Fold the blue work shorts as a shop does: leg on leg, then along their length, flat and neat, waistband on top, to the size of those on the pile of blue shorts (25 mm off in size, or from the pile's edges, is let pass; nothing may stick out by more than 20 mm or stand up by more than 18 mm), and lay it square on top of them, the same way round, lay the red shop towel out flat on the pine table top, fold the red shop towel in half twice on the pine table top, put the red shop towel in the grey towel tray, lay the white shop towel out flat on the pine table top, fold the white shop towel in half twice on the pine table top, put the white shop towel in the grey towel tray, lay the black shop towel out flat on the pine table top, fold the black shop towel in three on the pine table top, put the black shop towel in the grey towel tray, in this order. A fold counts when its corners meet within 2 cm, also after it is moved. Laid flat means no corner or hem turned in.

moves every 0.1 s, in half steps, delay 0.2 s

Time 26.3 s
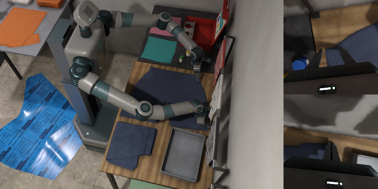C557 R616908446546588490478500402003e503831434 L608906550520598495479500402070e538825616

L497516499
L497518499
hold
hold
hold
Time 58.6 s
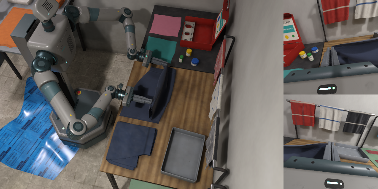C557 R517856465597510479479500402003e409834406 L546878558596521479479500402006e465843653

hold
hold
R502486499 L503490501
R506472500 L506482500499500498500
R512454498 L512470498
R518442496e515466499 L516464497499500496500
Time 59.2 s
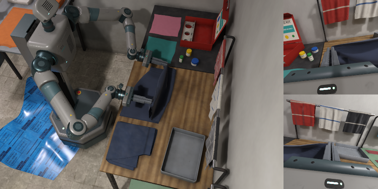C557 R517856464597510479479500402003e409833406 L547877558596521479479500402006e466843653

R526436496e519460500 L520458496
R530436495e519458500 L523458495499500496500
R534438493 L525458494499500496500
R537440492 L527460493498500494500e515478487
R542442493 L527462491e514480485
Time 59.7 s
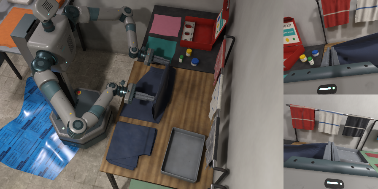C557 R522844464597510479479500402003e412826406 L551870558596518479479500402006e467840653

R546446492 L529464493498500494500
R549452490 L531468492
R551456490 L531470492499500496500
R544464492 L525474494
R534472493e518480511 L518480496
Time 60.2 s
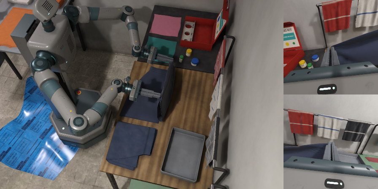C557 R532834462597510479479500402003e416820408 L557863556597515479479500402006e470836650

R518482496 L510488499
hold
hold
L498496501499500498500
hold
